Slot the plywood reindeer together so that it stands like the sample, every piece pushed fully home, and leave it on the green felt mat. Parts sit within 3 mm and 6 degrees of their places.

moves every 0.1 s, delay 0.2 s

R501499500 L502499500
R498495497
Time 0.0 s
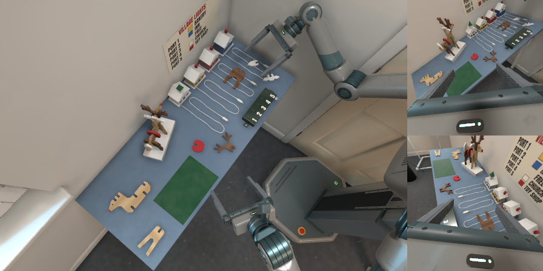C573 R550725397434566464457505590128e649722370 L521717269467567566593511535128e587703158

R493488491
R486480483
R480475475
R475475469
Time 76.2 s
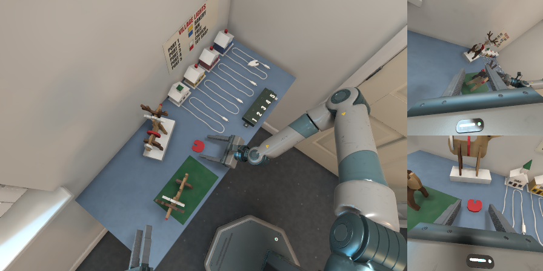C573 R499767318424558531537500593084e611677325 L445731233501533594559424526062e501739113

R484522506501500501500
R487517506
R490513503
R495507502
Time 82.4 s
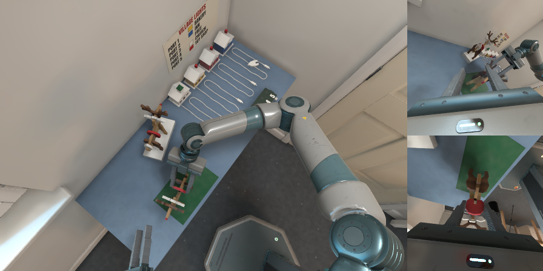C573 R475743269479582447593499462055e572688324 L445731233501533594559424526062e501739113

R501513499
R501513499
R500513499
R500513499
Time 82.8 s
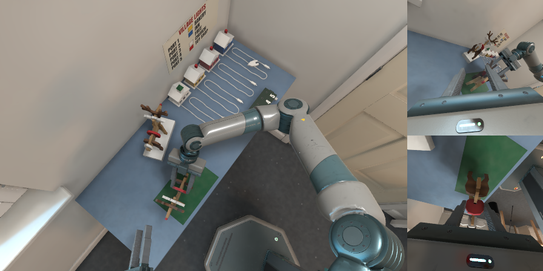C573 R475748269479582447593499463055e572690323 L445731233501533594559424526062e501739113

R500511498
R501508498
hold
R501501499
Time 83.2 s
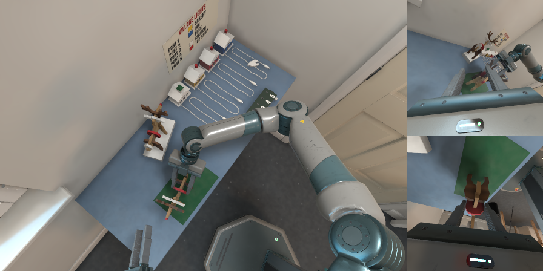C573 R475753269479582447593499462055e572692322 L445731233501533594559424526062e501739113

hold
hold
R501501499500500500515
hold
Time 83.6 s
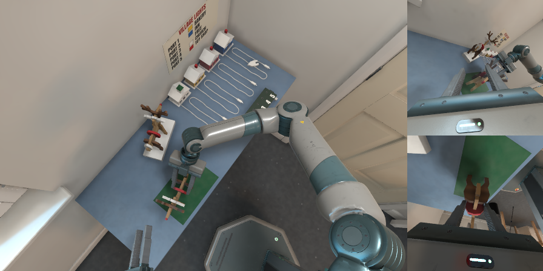C573 R475753269479582447593499462055e572693322 L445731233501533594559424526062e501739113

hold
hold
R501493501
R503484504
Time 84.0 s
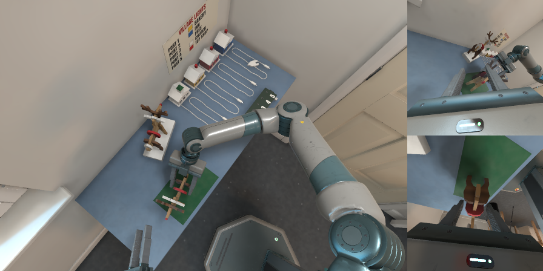C573 R475754269479582447593499462070e572693322 L445731233501533594559424526062e501739113

R504474509
R506465512501500500500
R507461513
R508461510502500500500
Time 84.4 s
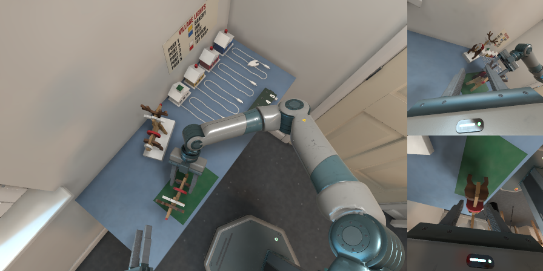C573 R475749271479582447593500462070e573691323 L445731233501533594559424526062e501739113

R508465507502500500500
R507470503502500501500
R506479501502500500500
hold
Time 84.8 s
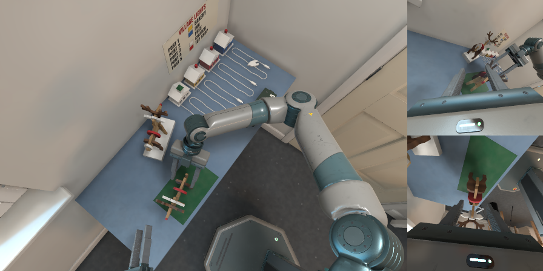C573 R478736275478583449592501462070e575684327 L445731233501533594559424526062e501739113

hold
hold
hold
B499497502
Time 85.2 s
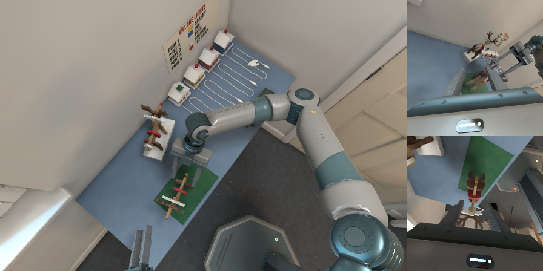C573 R479732275478584450592501462070e576681328 L445731233501533594559424526062e501739113

B496490509
B493479520
B489467531
B486457540
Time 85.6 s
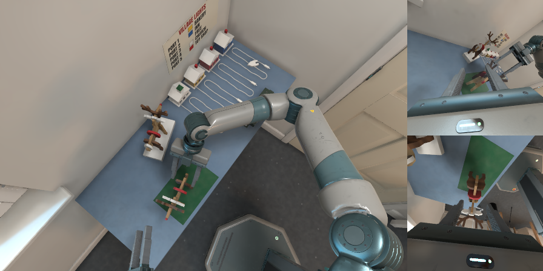C573 R478732275480584450593501464070e576681329 L445731232500533594559424527062e503739114

B483448548
B482441554
B481437558
B480435560
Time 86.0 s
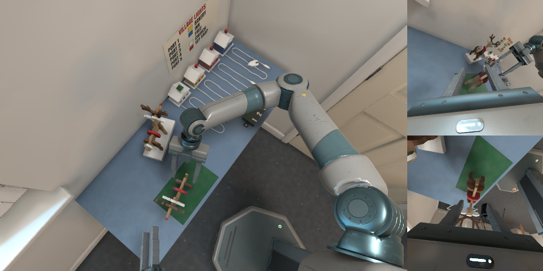C573 R479732278486584448597501475070e570681342 L452731232488533594555424534062e520739120

B480435561
B481437559
B482442554
B484449548
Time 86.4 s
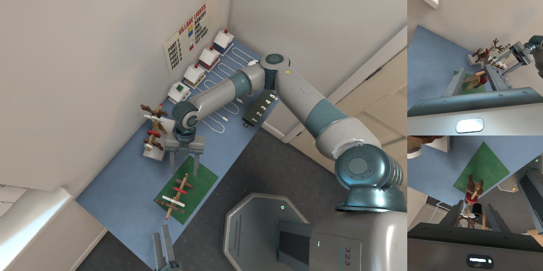C573 R479732282495584446600501492070e557681360 L460731232472533590548424543062e547739133

B486457541
B489467531
B492478521
B497489510
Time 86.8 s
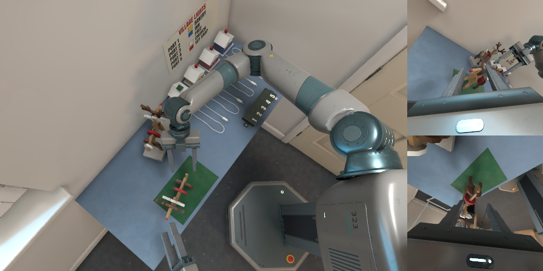C573 R479733285502584445600501506070e544682373 L466731233460533586542424549062e567739147

hold
hold
hold
hold
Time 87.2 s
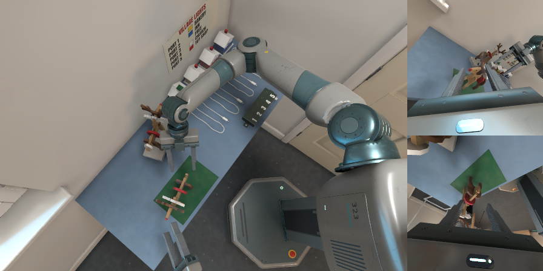C573 R478733286504584446600501508070e540682377 L467731233458533585541424550062e572739152

hold
hold
hold
hold
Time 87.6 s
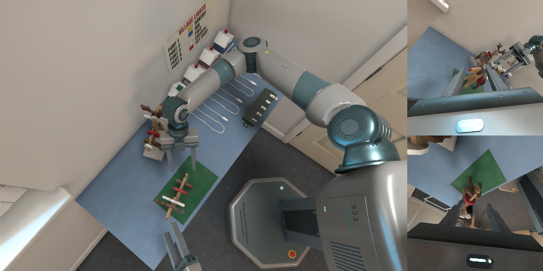C573 R478733286504584446600501508070e541681377 L467731233458533585541424550062e571739152

R507501510503503498500 L501499492499499501500
R513504523505506496497 L501500487498498502500
R521508538509509493500 L501500483497497502500
R526510547511511491500 L501500484497497502500
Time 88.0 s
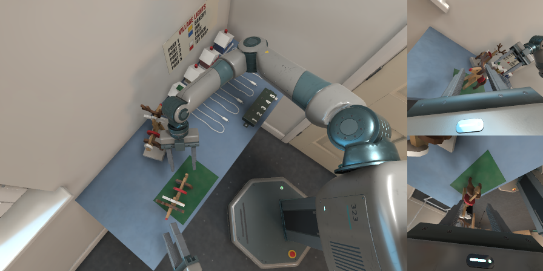C573 R479733287504585447600500507068e541681377 L467731232457533584541424551062e572739152

R529512554512512490500 L501499488
R531513558513514489497
R532512560514514489500
R533512560514514488500 L501499499
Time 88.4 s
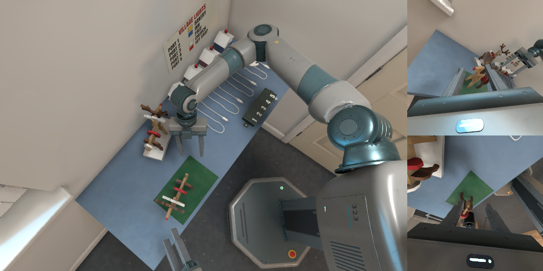C573 R487737304506590457599490493064e549675384 L467732228454535582541427554062e574739149

R533512560514514488500
R533512560514514488500
R533512560514514489500
R533512560514514489500
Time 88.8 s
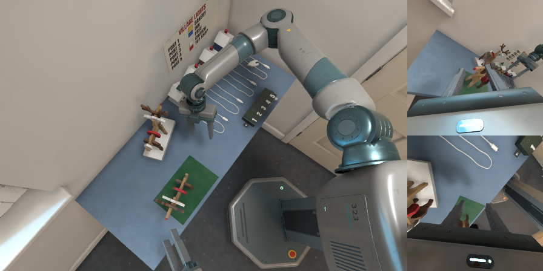C573 R498741325512595470594479474064e558666391 L467732227454535582541427554062e574739148

R533513559514514490500
R533513559514513490500
R533512559515513490500
R534512560515513490500
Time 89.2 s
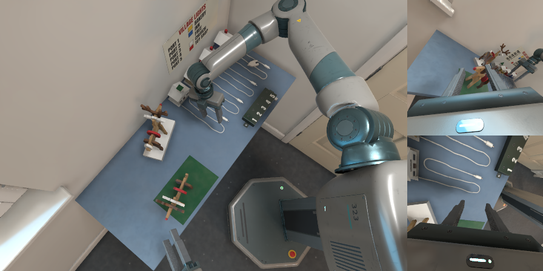C573 R509746345520596483585474454064e566657395 L467732227454535582541427554062e574739148

R534512559514513490500
R534512559514513490500
R534512559514513490500
R534512559515513490500
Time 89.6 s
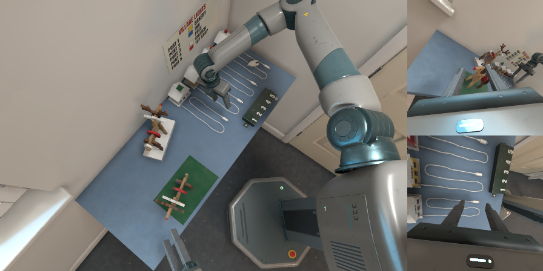C573 R520751366530595494573473438064e571651397 L467732227454535582541427554062e574739148

R534512558515513490500
R535512557515513490500
R536512557514512490500
R537511556514512490500
